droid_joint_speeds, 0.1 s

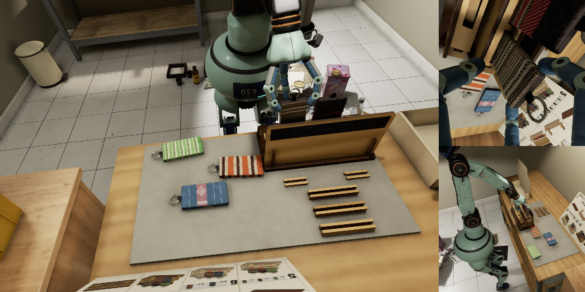R joints -3 -6 137 9 16 -4, 388 32 203, 42 7 -90, 91 -4 42, 69, tips 0 -43 147, 37 21 147, -36 21 147. Torso joints 285. Base. Camera 845 -143 612, -65 -1 -76, 9 99 -8

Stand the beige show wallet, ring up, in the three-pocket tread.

[-0.02, -0.02, 0.02, -0.04, -0.01, 0.06, 0.47, 0.000, 0.000, 0.000, 0.012, 0.012, -0.001, -0.012, 0.002, 0.000, 0.000, 0.000, 0.000, 0.00]
